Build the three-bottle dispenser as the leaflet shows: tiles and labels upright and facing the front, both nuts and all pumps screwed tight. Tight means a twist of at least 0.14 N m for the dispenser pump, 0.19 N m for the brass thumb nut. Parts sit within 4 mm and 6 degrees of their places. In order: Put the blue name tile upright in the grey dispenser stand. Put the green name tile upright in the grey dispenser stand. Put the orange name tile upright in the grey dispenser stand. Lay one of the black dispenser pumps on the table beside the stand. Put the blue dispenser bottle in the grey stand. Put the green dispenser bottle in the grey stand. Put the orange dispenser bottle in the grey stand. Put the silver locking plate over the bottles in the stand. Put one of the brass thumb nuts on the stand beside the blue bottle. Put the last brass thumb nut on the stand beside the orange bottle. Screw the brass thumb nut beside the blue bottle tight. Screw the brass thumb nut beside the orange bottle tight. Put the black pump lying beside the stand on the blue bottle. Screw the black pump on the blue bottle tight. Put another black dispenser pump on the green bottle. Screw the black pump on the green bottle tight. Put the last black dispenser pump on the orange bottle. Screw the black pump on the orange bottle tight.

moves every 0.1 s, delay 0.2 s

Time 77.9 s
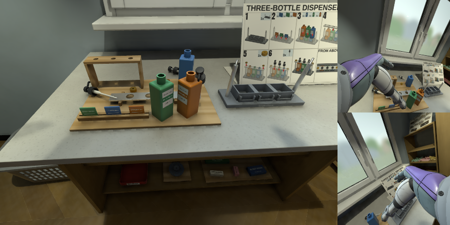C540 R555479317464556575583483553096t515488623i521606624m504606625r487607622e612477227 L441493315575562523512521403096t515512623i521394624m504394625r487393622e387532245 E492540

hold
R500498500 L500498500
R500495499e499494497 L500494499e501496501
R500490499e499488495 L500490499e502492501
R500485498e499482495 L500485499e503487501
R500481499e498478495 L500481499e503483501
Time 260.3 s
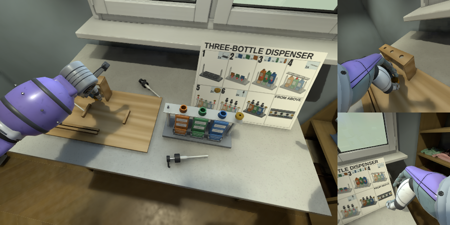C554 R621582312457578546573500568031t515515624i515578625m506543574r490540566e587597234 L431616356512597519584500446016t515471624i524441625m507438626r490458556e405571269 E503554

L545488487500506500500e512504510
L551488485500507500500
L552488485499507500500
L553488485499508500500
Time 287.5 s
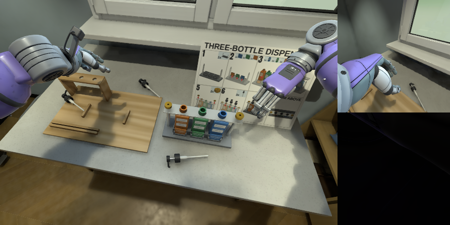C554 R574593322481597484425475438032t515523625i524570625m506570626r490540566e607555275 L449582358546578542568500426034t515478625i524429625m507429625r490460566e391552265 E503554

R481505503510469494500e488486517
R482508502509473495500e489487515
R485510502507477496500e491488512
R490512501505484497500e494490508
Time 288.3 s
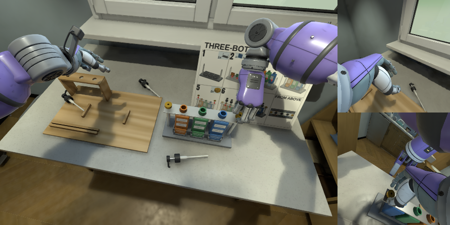C554 R562601324500600500480500402032t515523625i524570625m506570626r490540566e599544287 L449582358546578542568500426034t515478625i524429625m507429625r490460566e391551265 E503554

hold
hold
hold
Rt500504500i500497500m500497500
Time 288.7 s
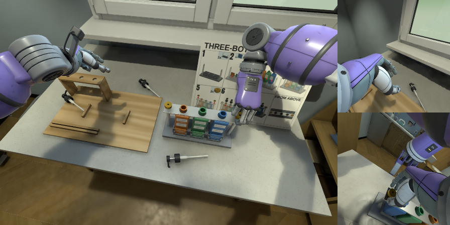C554 R562603324500600500480500402032t515523625i524570625m506570626r490540566e599544288 L449582358546578542568500426034t515478625i524429625m507429625r490460566e391552265 E503554

Rt500506500i500495500m500495500
Rt500506500i500495500m500495500
Rt500506500i500495500m500494500
Rt500500499i500495500m500494500
Ri500495500m500497500
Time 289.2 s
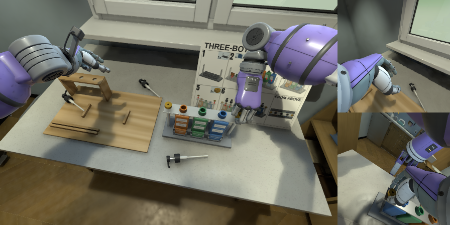C554 R562603324500600500480500402022t515528625i524565625m506565626r490540566e599544288 L449582358546578542568500426034t515478625i524429625m507429625r490460566e391552265 E503554

R500500499500502500500t500503499i500499500m500498499
R500500500501512500500t500510498i500498499m500497498r500500499
R500500501501525500500t501515497i499497499m500495498r500500497 L500500500
R500500500500539500500t501513497
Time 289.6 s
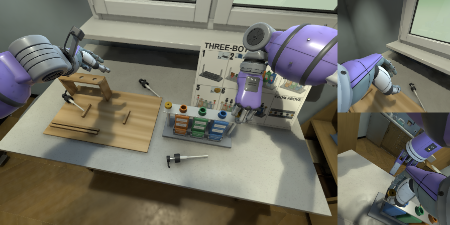C554 R562603324500600500477500403020t515527624i524562626m506563626r490540566e599544288 L449582358546578542568500426034t515478625i524429625m507429625r490460566e391552265 E503554

R500500499500549500500i499495498m500494497r500500497e528500474
R500500499500553501500t502512497m500493497r500500497
R500500500500556501500t502514496i499494498r500500497
R501500500500556501500t503515496m500492497r500500497
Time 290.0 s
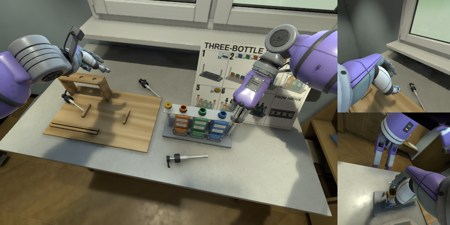C554 R562603324501600501426501433018t514530624i524562625m506563625r490540563e607545280 L449582358546578542568500426034t515478625i524429625m507429625r490460566e391551265 E503554

R501500500500556501500t503516496r500501497e529491457
R500500499500553501500t503515496i499493498r500501497
R500500499501551500500
R500501499501547500500
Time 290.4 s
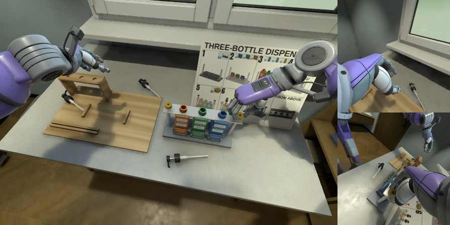C554 R563603324501600500400501508017t515531624i524563625m507563626r490541559e620543264 L449582358546578542568500426034t515478625i524429625m507429625r490460566e391552265 E503554

R500501499501542501500i498493498r500501499
R500501499500540501500
R500501499500539500500
R499501499500539500500r500501499
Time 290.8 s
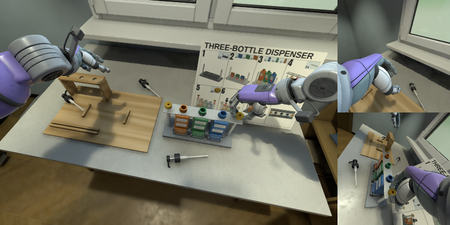C554 R563603324500600500427500568017t515531624i524562625m507563626r490542557e626540253 L449582358546578542568500426034t515478625i524429625m507429625r490460566e391552265 E503554

R499501499500542500500
R500501500501547499500
R500501500501552499500
R500500500501555499500e478525534
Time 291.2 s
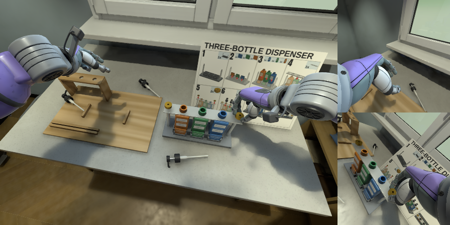C554 R562603324499600500478500598017t514531624i524563625m507563626r490543556e626542251 L449582358546578542568500426034t515478625i524429625m507429625r490460566e391552265 E503554

R500501500500556499500
R500501501500557499500
R500500500500554499500e463524538
R499500500499544499500t504515496e472499536
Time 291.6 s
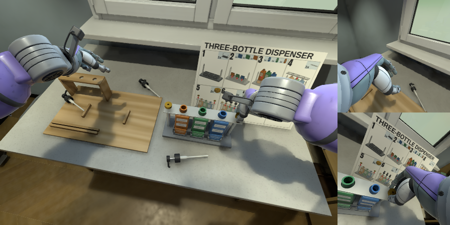C554 R562603324499600501554500584017t515530624i524562625m507563625r490543556e618552263 L449582358546578542568500426034t515478625i524429625m507429625r490460566e391552265 E503554

R500501500499530499500e483477532
R500500500500516498500
Re496491509
hold
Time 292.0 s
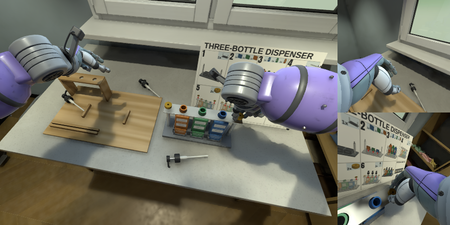C554 R562603324499600501591500542017t516530625i524562625m507563625r490543556e606553278 L449582358546578542568500426034t515478625i524429625m507429625r490460566e391552265 E503554

hold
R500500500499499500500t501510497i499495498m500495498
R500500501499498500500t500502500i500499500m500499500e502494501
R500500501500498500500t500499500i500501500m500501500e502492501
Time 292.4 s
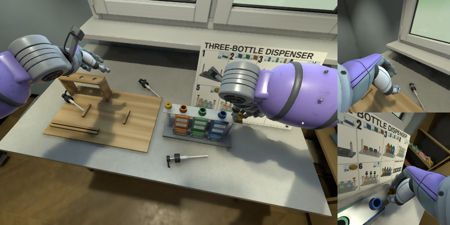C554 R562603324500600501592499540017t516530625i524562625m507563625r490543556e605550280 L449582358546578542568500426034t515478625i524429625m507429625r490460566e391552265 E503554

R500499500500496500500t500499500i500502500m500501500e503490501
R500495500499487500500t500499500i500502500m500502500e509482498
R501491500499477500500t500498500i500502500m500502500e516478491
R501491500499463501500t500494500i500506500m500506500r500499502e524480478
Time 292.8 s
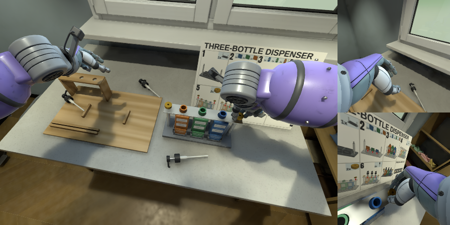C554 R562603324500600500589500546021t516528625i524564625m507565626r490543556e606547280 L449582358546578542568500426034t515478625i524429625m507429625r490460566e391551265 E503554

R501495500499451501500r500499505e532486463
R500498500500445501500t499497500r500499505e533488455
R500499499501444501500r500499506
R500500499501445501500r500499505
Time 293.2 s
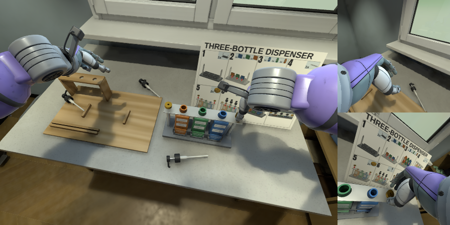C554 R563600324500600498548501588032t516523625i524570625m507570626r490542559e616540272 L449582358546578542568500426034t515478625i524429625m507429625r490460566e391552265 E503554

R500500500500446501500r500499504e516483469
R501500500500452502500e509480482
R501499501500461502500
R501499501500464501500e501489499
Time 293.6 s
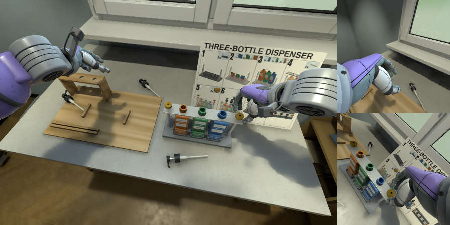C554 R562600324501600499470502595033t515523625i524571625m507571626r490540565e625534256 L449582358546578542568500426034t515478625i524429625m507429625r490460566e391552265 E503554

R501499501500465501500
R501499502500465501500
R500501501500464501500
R500500500500461501500e492502519
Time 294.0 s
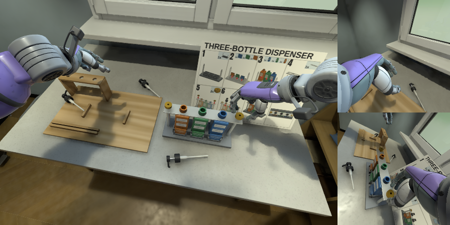C554 R563600324501600499426501567033t515523625i524571625m507571626r490540566e626529254 L449582358546578542568500426034t515478625i524429625m507429625r490460566e391551265 E503554

R499500500500456501500
R499499501500451501500
R499500500500447501500e477505538
R499500500500444500500
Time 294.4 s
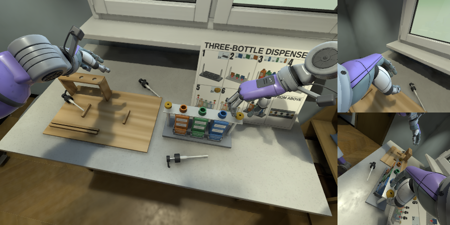C554 R563599324500600499401500514033t515523625i524571625m507571626r490540566e623529262 L449581357546578542568500426034t515478625i524429625m507429625r490460566e391551265 E503554

R499500500500444500500
R500501499500444500500e466502538
R500500500500444499500
R500500500500443499500
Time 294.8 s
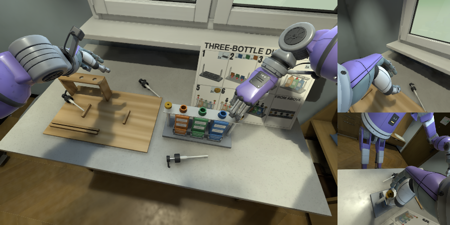C554 R562600324499600500422499437033t515523625i524571625m507571626r490540566e612532278 L449582358546578542568500426034t515478625i524429625m507429625r490460566e391552265 E503554

R500501500500442499500e469497525
R501502500500446499500
R501505500501456498500
R501508500501467499500e488498509
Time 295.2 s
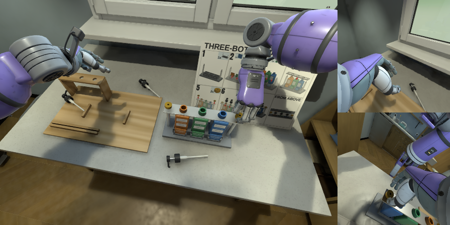C554 R562600324498600499492499400033t515523625i524571625m507571626r490540566e598532290 L449582358546578542568500426034t515478625i524429625m507429625r490460566e391552265 E503554

R501508500500483499500
R500506500500494499500
hold
hold
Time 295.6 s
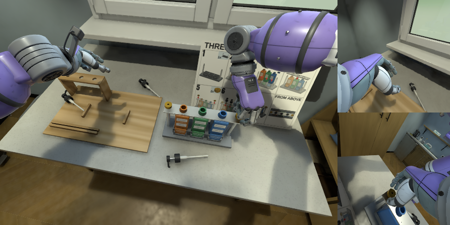C554 R562602324499600499532499405033t515523625i524571625m507571626r490540566e593531294 L449582358546578542568500426034t515478625i524429625m507429625r490460566e391552265 E503554

hold
Rt500506499i500496500m500495499
Rt500507499i500495500m500494499
Ri499495500m500494500
Rt500504500i499495500m500495500
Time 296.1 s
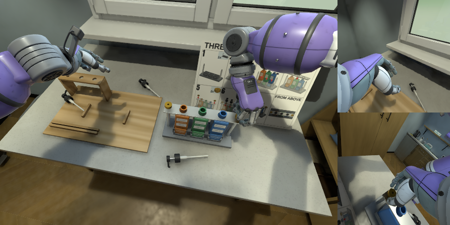C554 R562603324500600499532499405028t515526625i524569625m507568625r490540566e593531294 L449582358546578542568500426034t515478625i524429625m507429625r490460566e391551265 E503554

Rt500499500i500495500m500495500
Ri500495500m500499500
R500501500500504500500t500503499i500499499m500499499
R500501501500514500500t501510498i499498499m500497498r500500499
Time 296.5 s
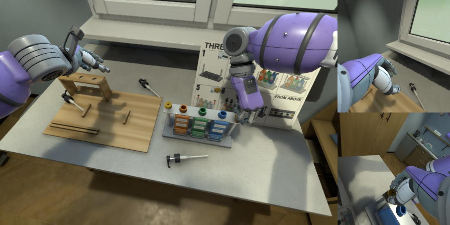C554 R562603324500600499532499405021t515527625i524563626m507563626r490540566e593531294 L449582358546578542568500426034t515478625i524429625m507429625r490460566e391551265 E503554

R500500501500527500500t501513497i499497498m499495498r500500497
R501500500500540500500t502511498i499496499
R501500499500549500500t502509498i499495499r500500497e521503485
R500500499500553500500t502510497i499494498m500495498r500500497
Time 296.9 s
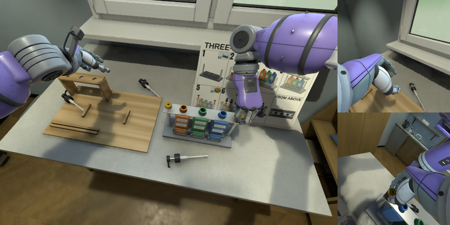C554 R562603324500600499504499400018t514530624i524563625m506563625r490540564e594533293 L449582358546578542568500426034t515478625i524429625m507429625r490460566e391551265 E503554

R500500500500554500500t503512497i499494498
R500500500500554501500t503513496i499493498m500494498r500500497e533500469
R501500500501554501500
R501500499501554500500r500501497
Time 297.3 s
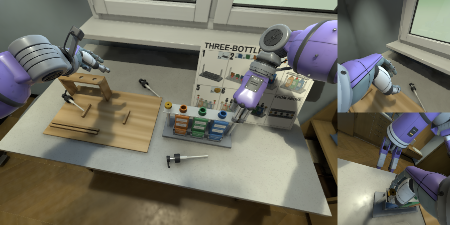C554 R562603324500600500433500425018t514530624i524563625m506562625r490540560e605535285 L449582358546578542568500426034t515478625i524429625m507429625r490460566e391552265 E503554

R500500499500554500500e530494460
R500500499500554501500
R501500499501550501500r500501499
R501500499501543500500e514491473
